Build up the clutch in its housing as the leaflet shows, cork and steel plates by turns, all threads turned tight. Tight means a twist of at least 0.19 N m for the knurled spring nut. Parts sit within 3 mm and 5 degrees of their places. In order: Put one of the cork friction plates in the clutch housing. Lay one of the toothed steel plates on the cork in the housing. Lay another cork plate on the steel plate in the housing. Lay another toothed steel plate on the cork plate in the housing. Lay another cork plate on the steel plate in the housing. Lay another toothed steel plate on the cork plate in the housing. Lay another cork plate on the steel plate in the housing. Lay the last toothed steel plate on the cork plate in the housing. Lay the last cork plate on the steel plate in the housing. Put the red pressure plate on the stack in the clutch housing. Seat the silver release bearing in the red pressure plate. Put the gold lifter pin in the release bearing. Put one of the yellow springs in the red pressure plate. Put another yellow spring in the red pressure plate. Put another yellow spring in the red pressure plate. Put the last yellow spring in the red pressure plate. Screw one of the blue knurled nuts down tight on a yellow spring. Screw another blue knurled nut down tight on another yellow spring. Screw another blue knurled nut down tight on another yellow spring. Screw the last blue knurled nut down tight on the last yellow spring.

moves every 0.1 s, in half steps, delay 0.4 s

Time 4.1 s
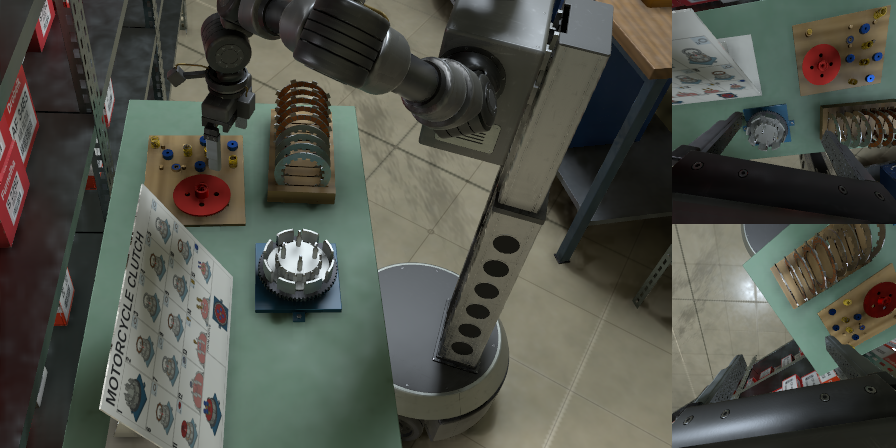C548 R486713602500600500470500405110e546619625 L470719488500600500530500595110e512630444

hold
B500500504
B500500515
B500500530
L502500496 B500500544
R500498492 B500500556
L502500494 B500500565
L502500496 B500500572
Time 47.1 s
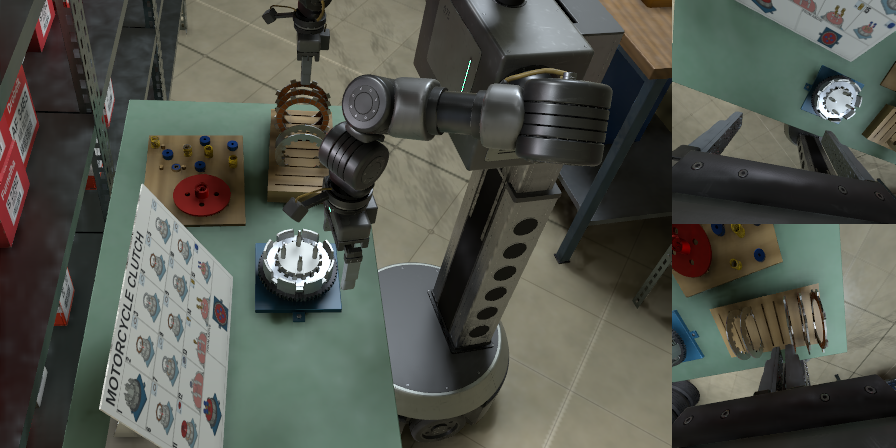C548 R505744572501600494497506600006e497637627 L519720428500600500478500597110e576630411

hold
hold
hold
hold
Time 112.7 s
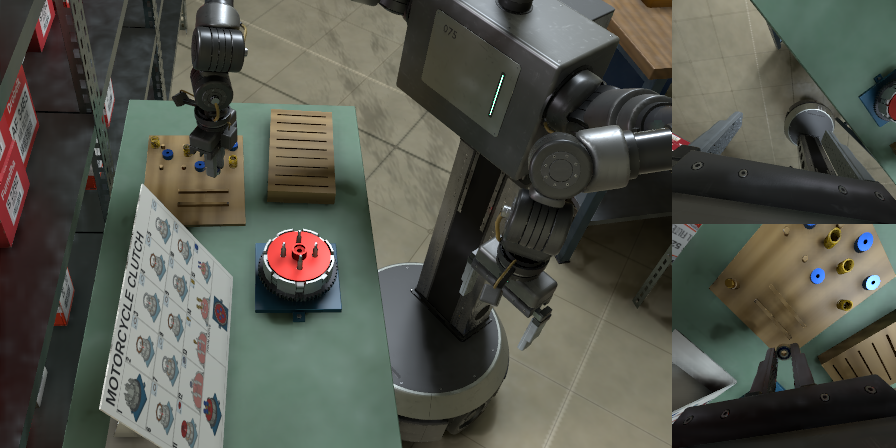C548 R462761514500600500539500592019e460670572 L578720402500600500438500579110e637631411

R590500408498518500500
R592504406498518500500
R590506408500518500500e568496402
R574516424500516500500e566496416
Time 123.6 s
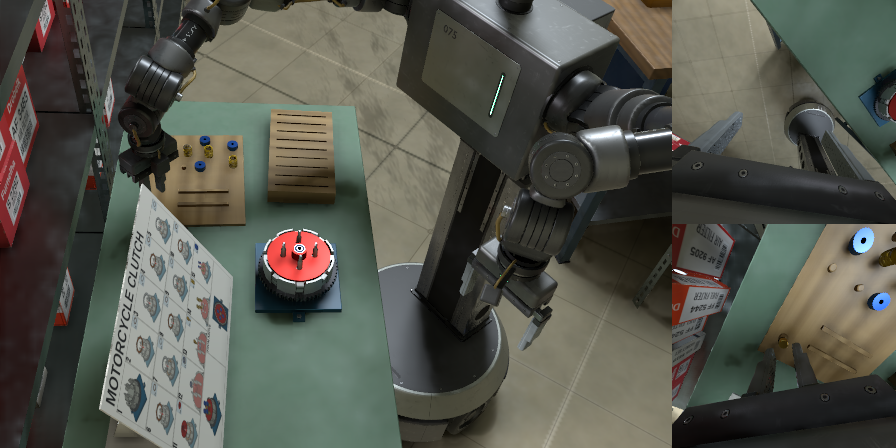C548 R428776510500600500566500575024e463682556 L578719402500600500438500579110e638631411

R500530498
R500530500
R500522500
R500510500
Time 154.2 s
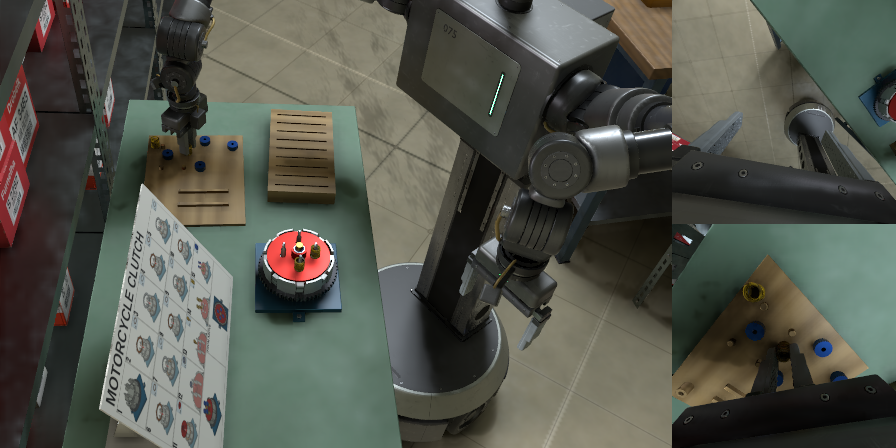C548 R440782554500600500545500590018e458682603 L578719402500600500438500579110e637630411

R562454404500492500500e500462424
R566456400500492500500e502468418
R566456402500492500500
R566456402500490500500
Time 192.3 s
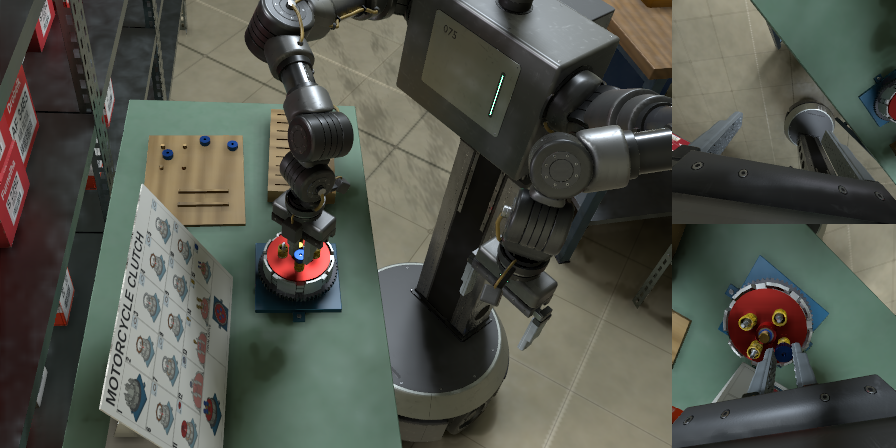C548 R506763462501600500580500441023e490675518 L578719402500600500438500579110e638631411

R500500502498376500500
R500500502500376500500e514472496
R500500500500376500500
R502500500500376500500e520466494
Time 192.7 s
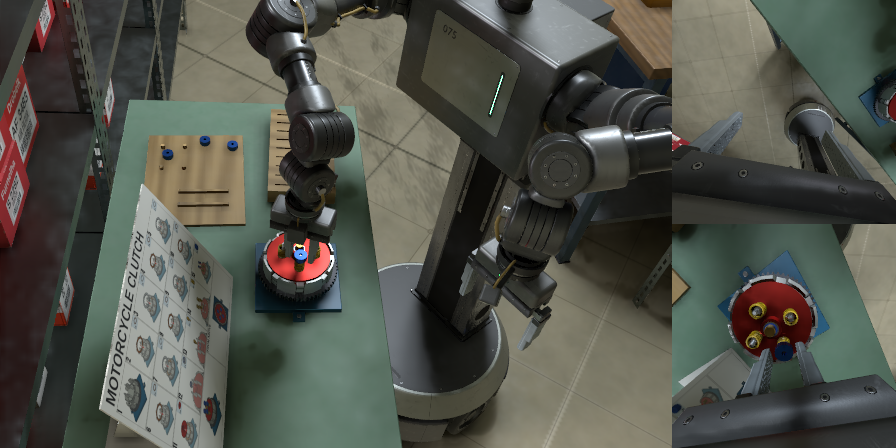C548 R505762462500600500598500481033e491673517 L578719402500600500438500579110e637631411

R500500500500378500500
R500498500500378500500e512480498
R500500502500376500500e504494500
R498500502498376500500e498500502
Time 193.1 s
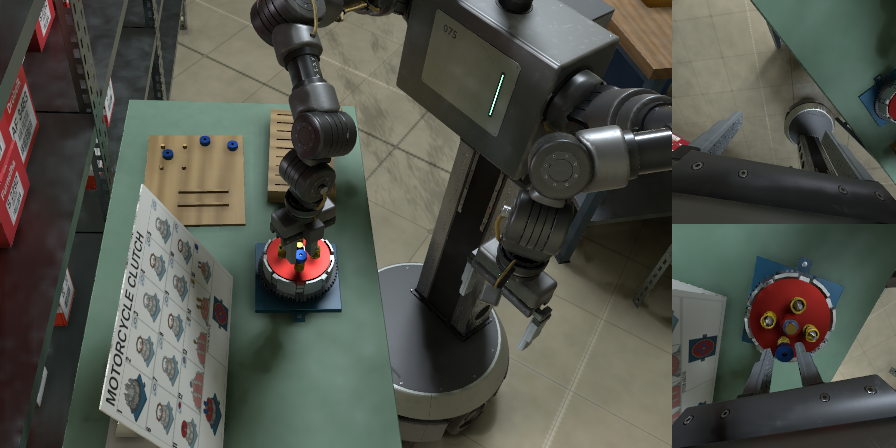C548 R505762462500600500577499564031e493666517 L578720402500600500438500579110e637631411

R498500500500376500500e500498502
R500500500500376500500e500500500
R502500500500376500500e500500500
R502500500500376500500e500500500
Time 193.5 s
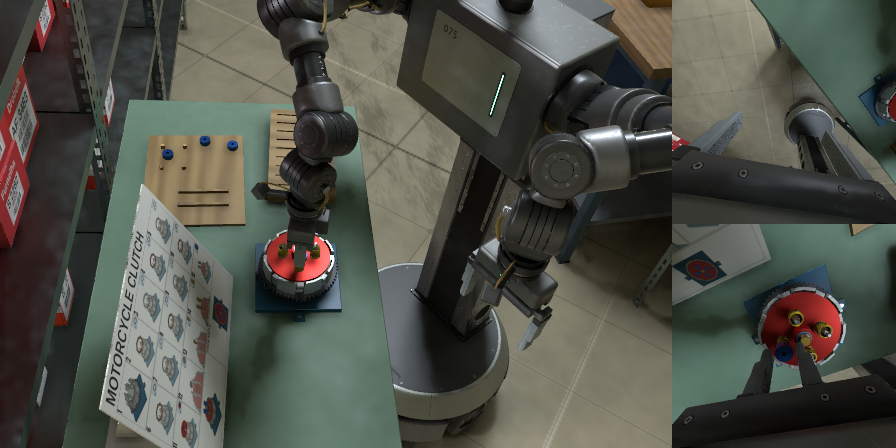C548 R506762462500600500500500600031e496662516 L578720402500600500438500579110e637631411

R500500500500376500500e500500500
R498500500500376500500e498500502
R498500502500376498500e496502502
R500500502500376498500e500496502
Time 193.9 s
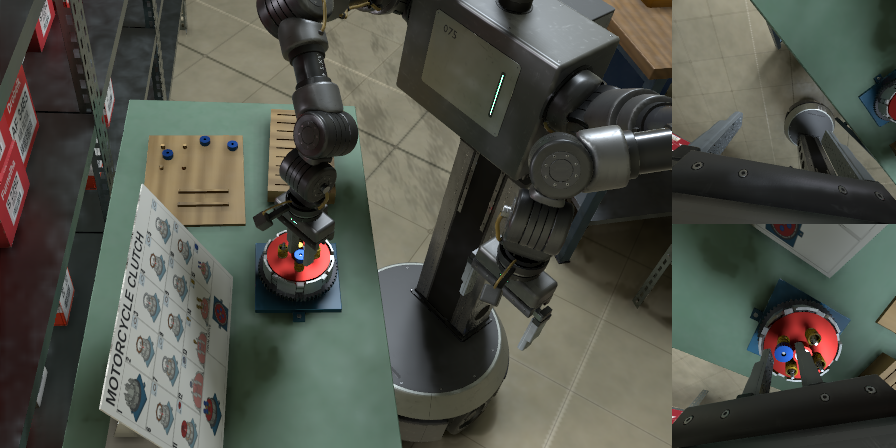C548 R506762462500600500422500563031e496662516 L578719402500600500438500579110e637630411

R500500500500378500500e500498502
R502498500500376500500e500500500
R502498500500376500500e502496500
R500500500500374500500e500500500
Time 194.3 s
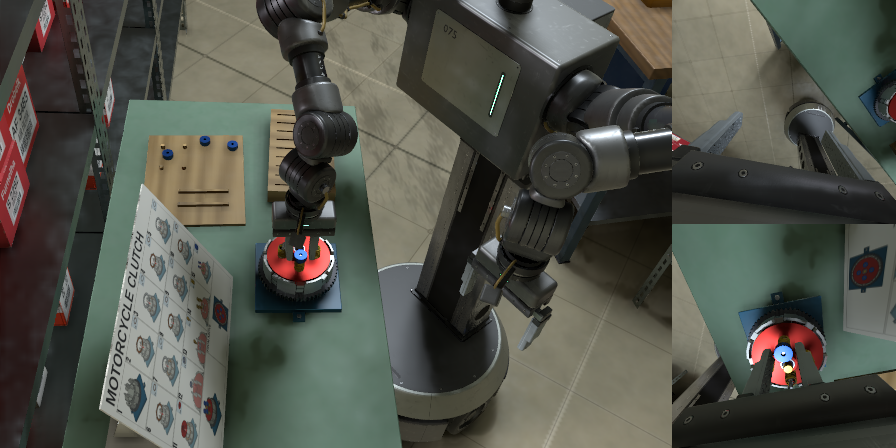C548 R505763462500600500405501469031e496662516 L578720402500600500438500579110e637630411

R500502500500376500500e498502502
R500500500500376498500
R498500500500384500500
R500498500500424500500
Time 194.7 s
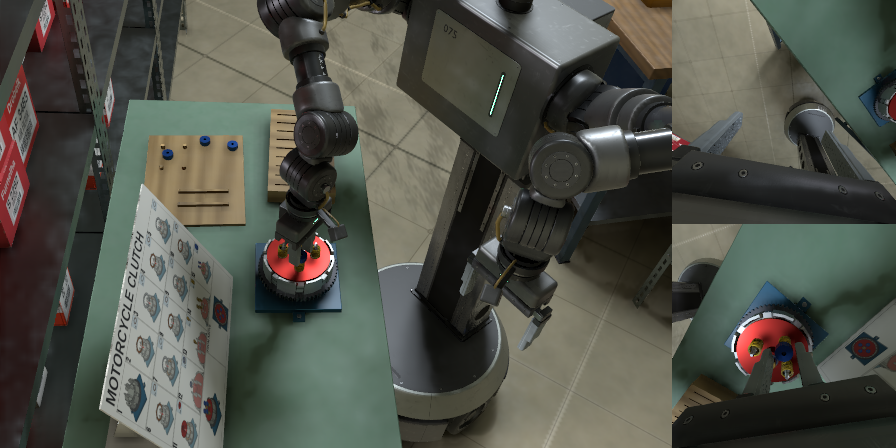C548 R505762462500600500453500412031e496662516 L578720402500600500438500579110e637630411

hold
hold
R500500502500500500500
hold
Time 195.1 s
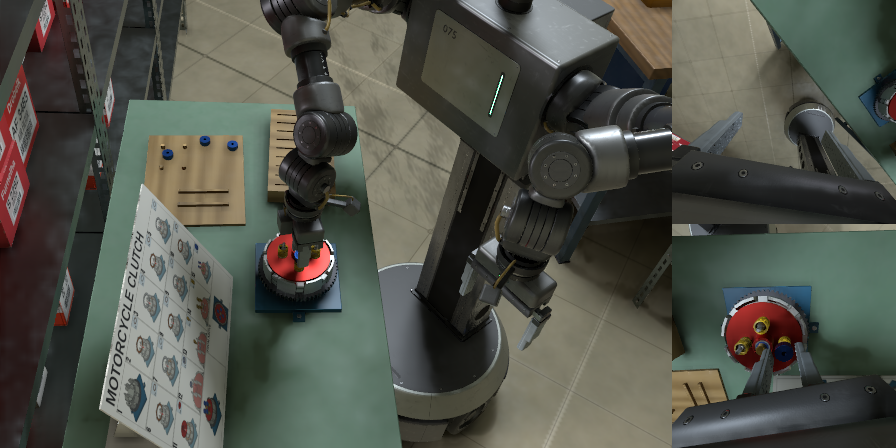C548 R505763462500600500534500406031e498660516 L578719402500600500438500579110e638631411

hold
R500500500500550500480
R500500500500598500500
R500500500500622500500
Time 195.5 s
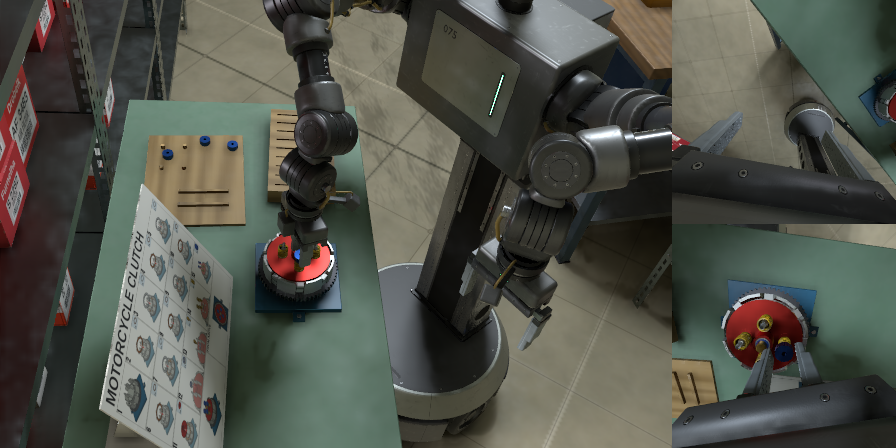C548 R505762462500600500540500408031e499659516 L578719402500600500438500579110e638631411

R498500500500622500500
R498500500500624500500
R498500500500622500500
R498500502500624500500
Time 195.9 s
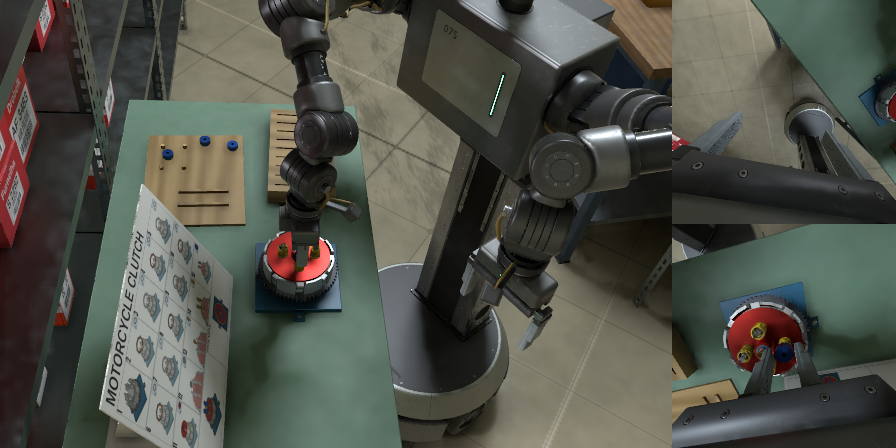C548 R506762462500600500486500401024e496663516 L578720402500600500438500579110e638631411

R498500502500622500500
R498500502500622500500e492518502
R498500502500624500500e496512500
R500500502500624500500e500500500
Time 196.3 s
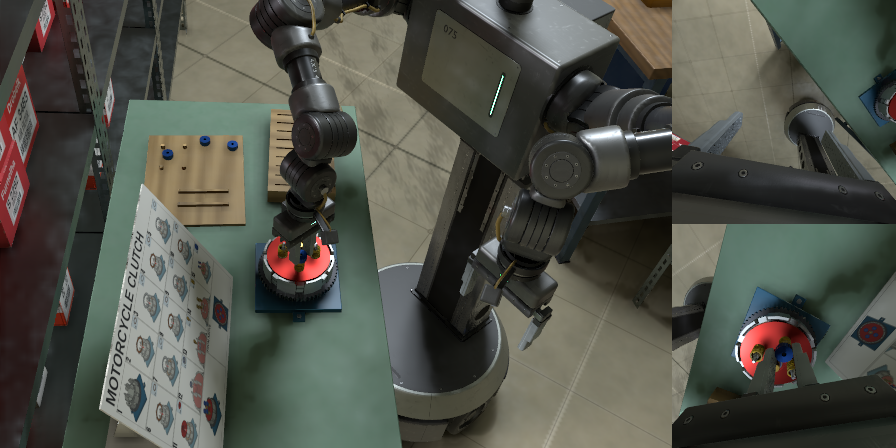C548 R506762462500600500420500439024e493668517 L578719402500600500438500579110e638631411

R500500502500624500500e500500500
R500500502500622500500e500500500
R500500502500624500500e502498498
R500500502500624500500e500500500
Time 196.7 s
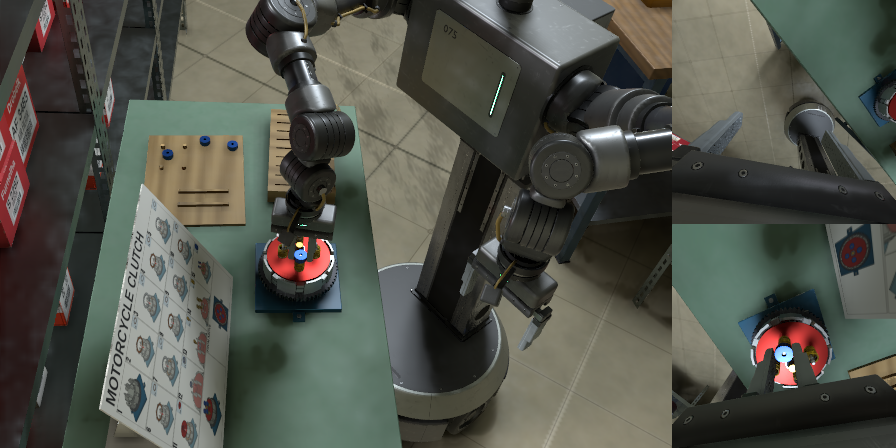C548 R506763462500600500403500523024e491672518 L578719402500600500438500579110e638630411

R500498502500624500500e500500500
R500498502500624500500e502498498
R500498500500622500500e502500498
R500498500500624498500e502500498
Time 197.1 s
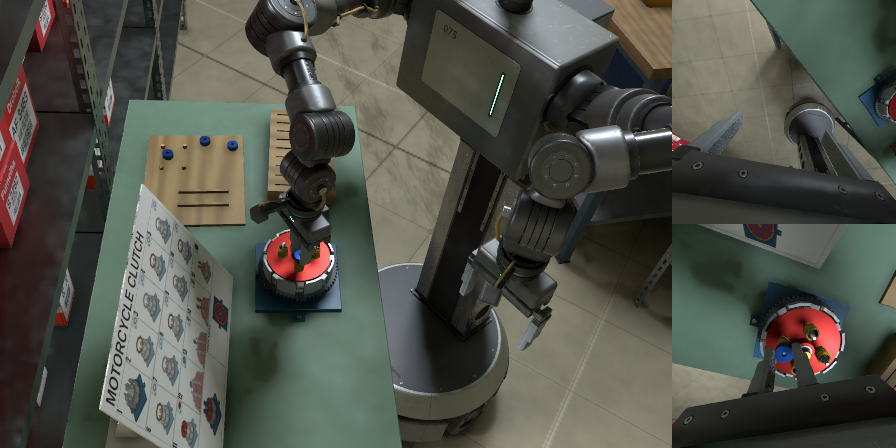C548 R505763462500600500456500590024e491672518 L578719402500600500438500579110e637630411

R500498500500624498500e500500500
R500498500500622500500e500500500
R500498500502624500500e502500498
R500498500500624500500e500502500
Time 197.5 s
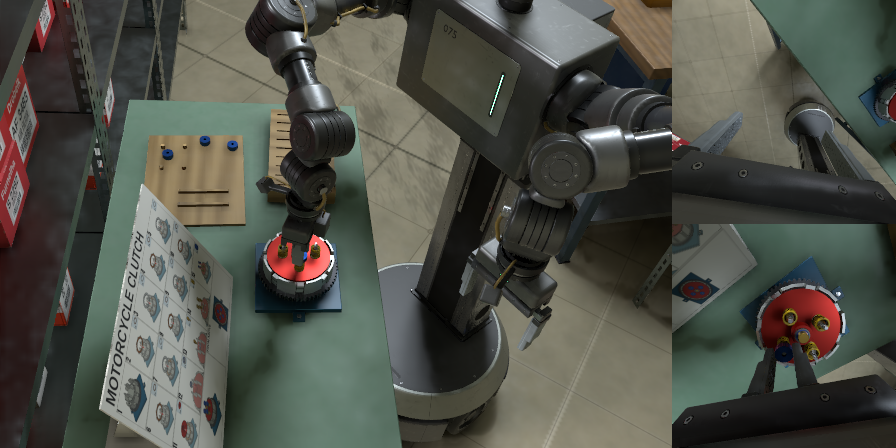C548 R505763462500600500541500591024e491672518 L578720402500600500438500579110e637630411

R500498500500622500500e500500500
R500498500500624500500
R498498500500616500500e494516502
R498498500500576500500
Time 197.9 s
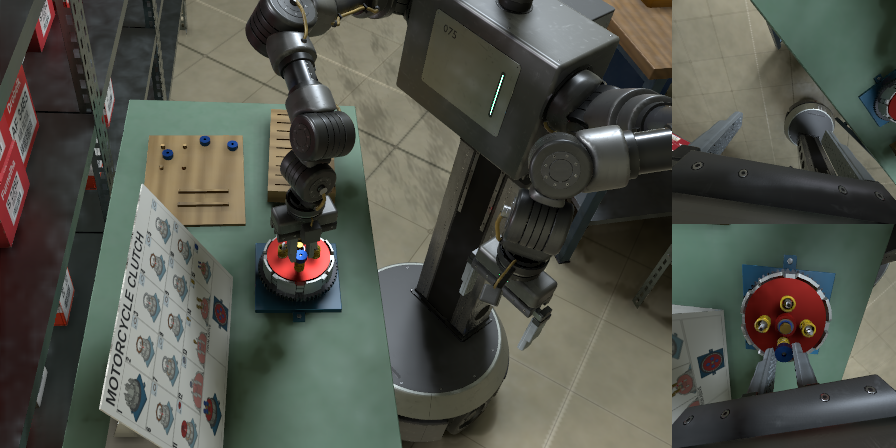C548 R506763462500600500596500526024e491672518 L578719402500600500438500579110e637630411

hold
hold
R498498500500500500500
hold
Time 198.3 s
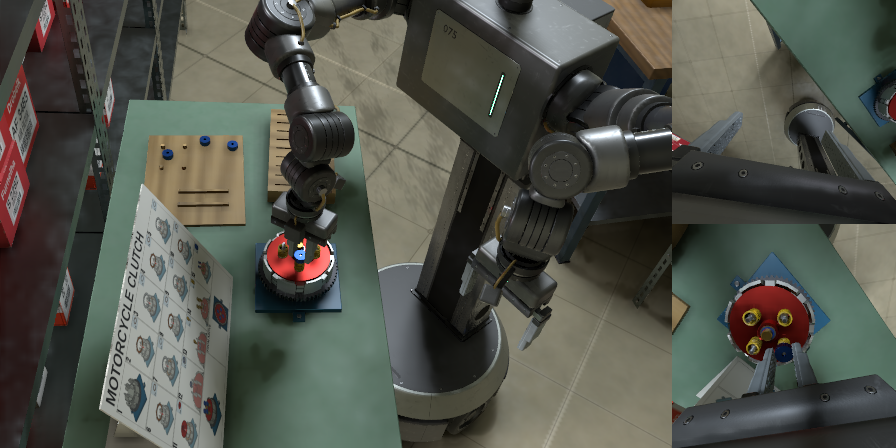C548 R506763462500600500585500447024e490675518 L578720402500600500438500579110e637631411

R498498500500474500510
R498498500498426500507
R498498500498388500500e508468500
R500500502500376500500
R502500500500376500500
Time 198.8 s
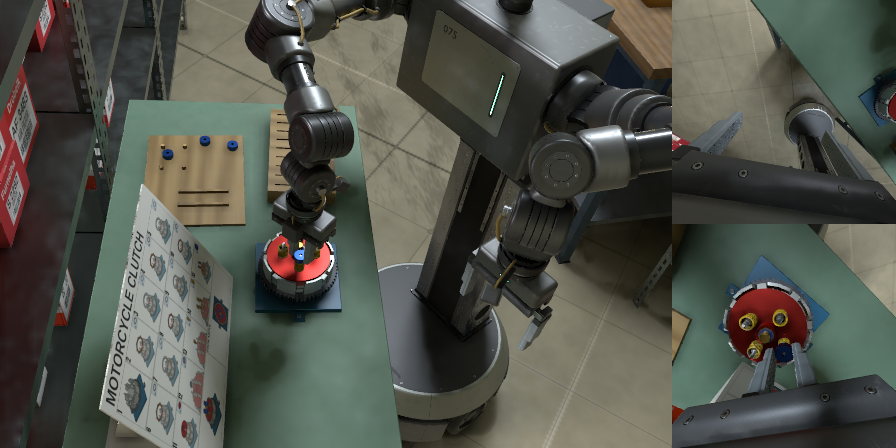C548 R506763462500600501582500443024e490675518 L578719402500600500438500579110e638631411

R502500500500376500500
R500500500500378500500e516468496
R500500502500376500500
R500500502500376500500
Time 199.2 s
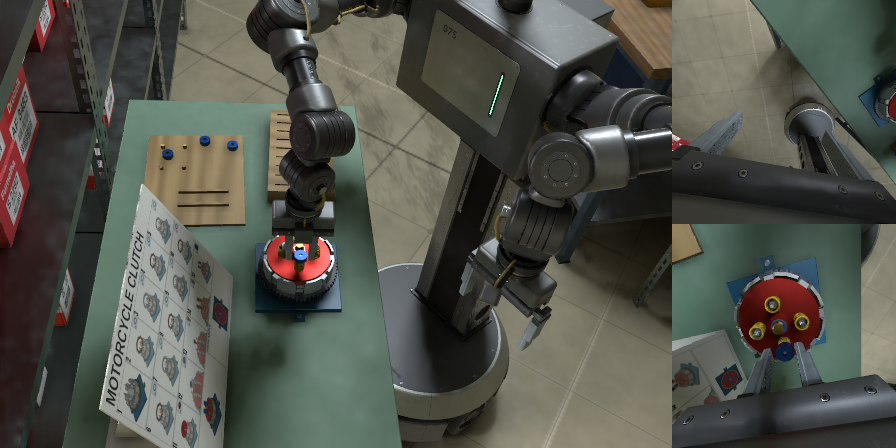C548 R505763462500600500596500527031e492669517 L578719402500600500438500579110e637631411

R500500500500376500500e510486498
R500500500500378500500e502498500
R498498500498376500500
R500500500498376500500e502492502
